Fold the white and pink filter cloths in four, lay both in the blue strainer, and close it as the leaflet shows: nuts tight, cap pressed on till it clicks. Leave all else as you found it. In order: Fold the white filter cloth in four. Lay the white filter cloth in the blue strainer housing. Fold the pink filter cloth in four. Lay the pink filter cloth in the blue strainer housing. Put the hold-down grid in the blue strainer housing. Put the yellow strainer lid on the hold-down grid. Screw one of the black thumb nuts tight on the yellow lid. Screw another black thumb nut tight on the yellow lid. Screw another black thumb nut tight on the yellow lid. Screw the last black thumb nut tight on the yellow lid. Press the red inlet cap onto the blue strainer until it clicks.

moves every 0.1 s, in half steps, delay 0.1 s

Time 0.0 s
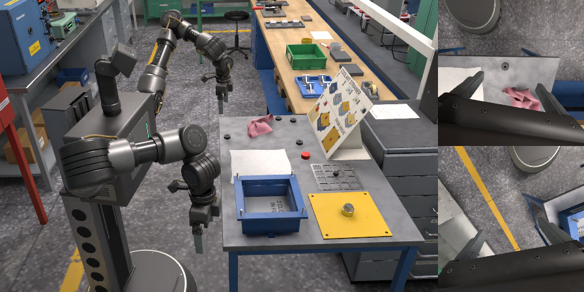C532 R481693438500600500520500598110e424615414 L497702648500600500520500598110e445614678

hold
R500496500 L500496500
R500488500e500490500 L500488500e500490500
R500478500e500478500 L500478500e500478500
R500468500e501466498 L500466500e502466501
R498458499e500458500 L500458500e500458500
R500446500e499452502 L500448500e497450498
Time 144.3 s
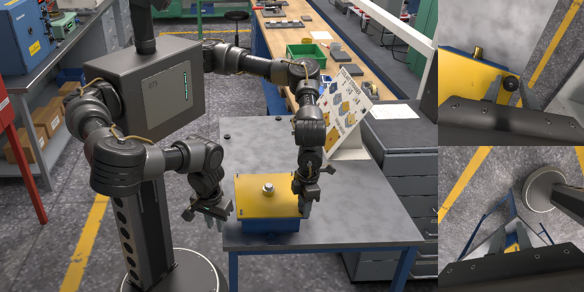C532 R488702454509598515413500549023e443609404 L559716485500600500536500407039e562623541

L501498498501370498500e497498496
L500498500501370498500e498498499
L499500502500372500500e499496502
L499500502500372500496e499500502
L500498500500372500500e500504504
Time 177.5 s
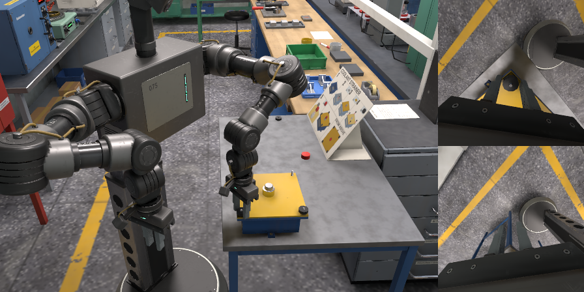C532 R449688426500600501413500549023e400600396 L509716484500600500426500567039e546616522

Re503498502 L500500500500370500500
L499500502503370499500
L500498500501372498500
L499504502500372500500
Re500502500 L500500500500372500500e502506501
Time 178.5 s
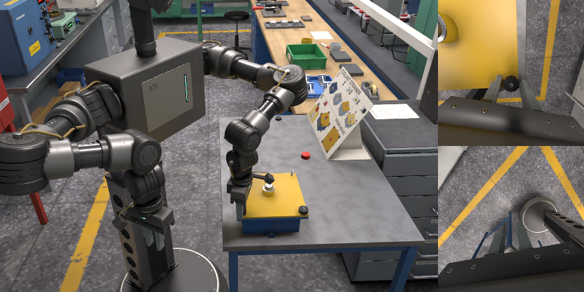C532 R449688426500600501413500549023e400600396 L509716484500600500494500400039e548622523

L500502500500372500500
L500498500500372500500e500494500
L499500502500372500496e501498498
L500498500500372500500e501494498
Re500498500 L499500502502388501465e498496499
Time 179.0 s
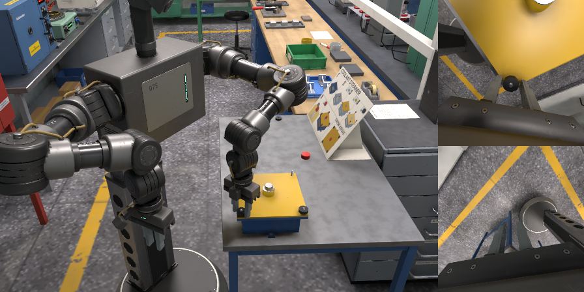C532 R450688426500600501413500549023e400600396 L509716484500600500587500451035e548621523

L502500501500468500500
L499500502500558500490
L499500502500608500500e491474492
L499500502500620500500
L499500502500622500500
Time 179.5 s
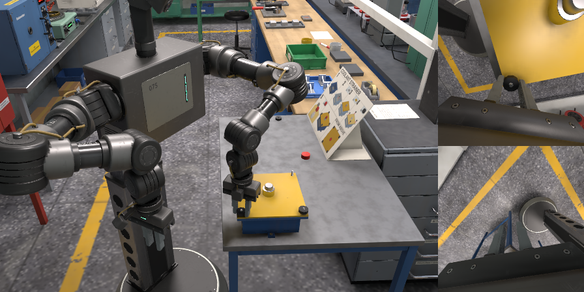C532 R450688426500600501413500549023e400600396 L509716484500600500579500439031e546617522

L499500502500620500500e487472490
L499500502500620500500
L499500502500622500500
L499500502500622500500e484474491
L499500502500622500500
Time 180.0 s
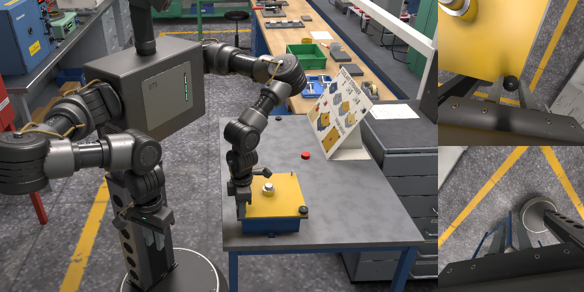C532 R450688426500600501413500549023e400600396 L509716484500600500486500401031e543610520

L499500502500622500500
L499500502500620500500
L499500502500620500500e495492497
L499500502500622500500
L499500502500622500500e502504501
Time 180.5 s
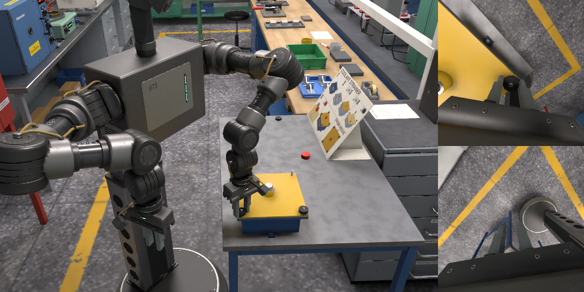C532 R450688426500600501413500549023e400600396 L509716484500600500407500464031e541606518

L499500502500622500500
L499500502500620500500e505506503
L499500502502620501500
L499500502502620501500e505504503
L499500502502620501500
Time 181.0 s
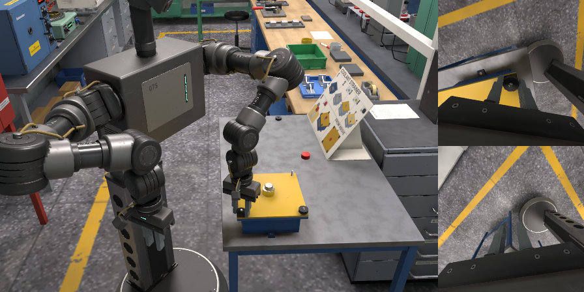C532 R450688426500600501413500549023e400600396 L509716484500600500423500564031e541606518

L499500502501620503500e505508503
L499500502499622502500
L499500502499624502500e503504502
L501500503502616501500e502500501
L499500502502576501500
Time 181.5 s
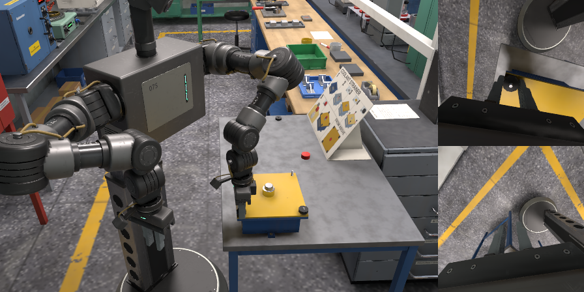C532 R450688426500600501413500549023e400600396 L509716484500600500517500599031e541606519

hold
hold
L502500501
hold
L502500501500520500500
L502500501500554500500
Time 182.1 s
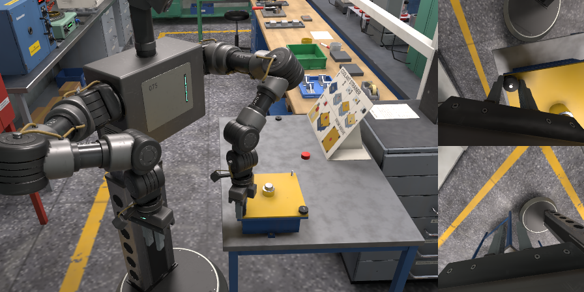C532 R449688426500600501413500549023e400600396 L509716484499600500540500592031e541606518

L500500500500562500500
L499500502500538500500
hold
hold
L499500502500502500514
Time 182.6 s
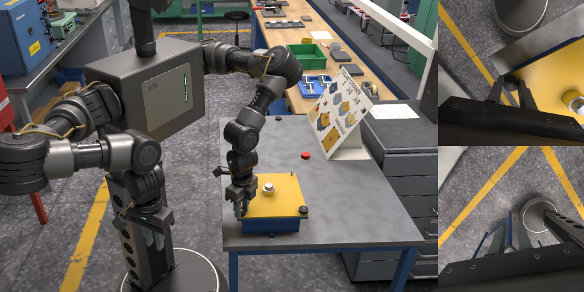C532 R449688426500600501413500549023e400600396 L509716484500600500565500576030e540604518

hold
hold
hold
L500494500
L500470500
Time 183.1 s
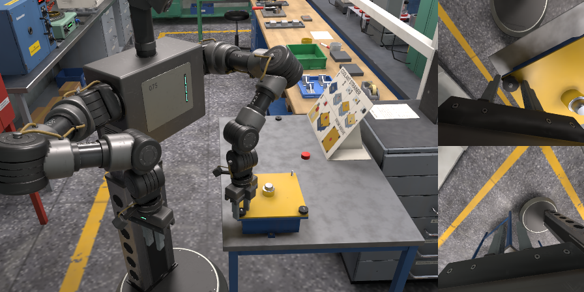C532 R450688426500600501413500549023e400600396 L509716485500600500566500575044e539604518

L500446500
L500436500
L501444503
L500466500
L500488500
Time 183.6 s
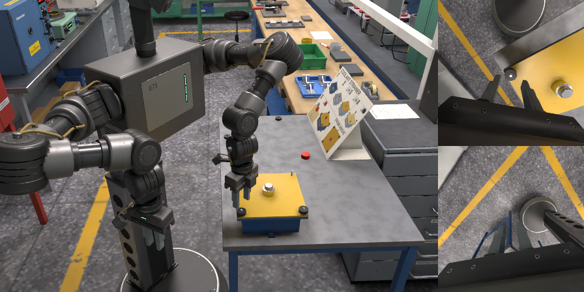C532 R449688426500600501413500549023e400600396 L509704485500600500566500575044e540594521

hold
hold
B496500502
B485500509
B470499519
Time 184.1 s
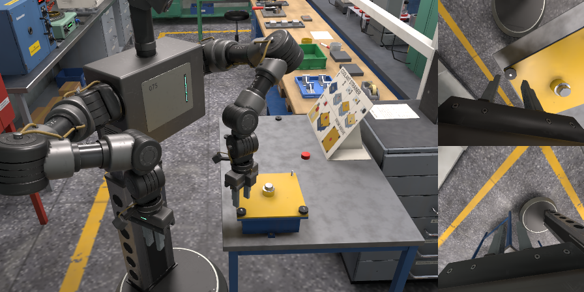C532 R449689427500600501412499548023e400600398 L508704486499600501565500576044e538594523

R494496506498500499500 B456499528
L493494512 B447498533
R495494509 B442498536
B443498535
B449499530
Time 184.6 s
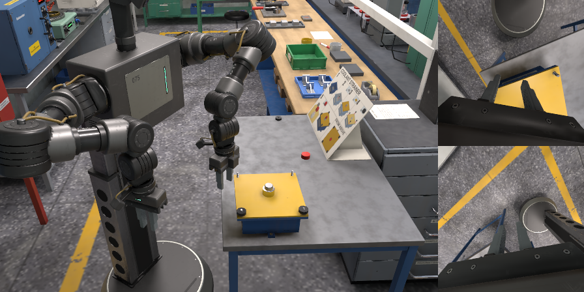C532 R441688447500600500407500538023e396600411 L492703513500600500556500583044e518594552

B462499523
R503504495 B476500515
hold
L507504495
hold
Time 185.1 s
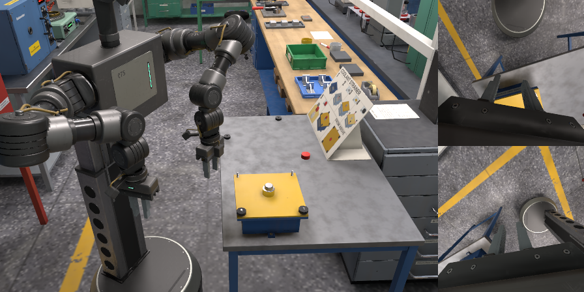C532 R437688454500600500406500533023e394600416 L485703522500600500552500585044e509594563

hold
R495498502
hold
hold
R503500499
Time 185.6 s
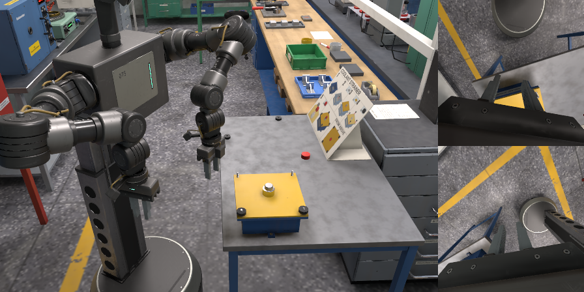C532 R437688454500600500406500533023e394600416 L485703522500600500552500585044e509594563

hold
hold
L515500518500480500500
L536502538500458500500
L563500563500432500500
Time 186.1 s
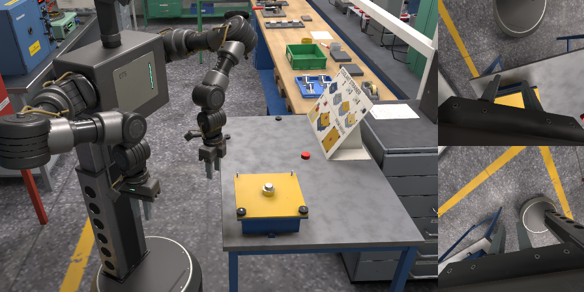C532 R437688453500600500406500533023e394600416 L488704525500600500540500592044e512595567

L579498583500414500500
L583496597500400500500
L578502606500394500500e555506614
L567522606500392500500e548520610
L556542605500392500500e547552612
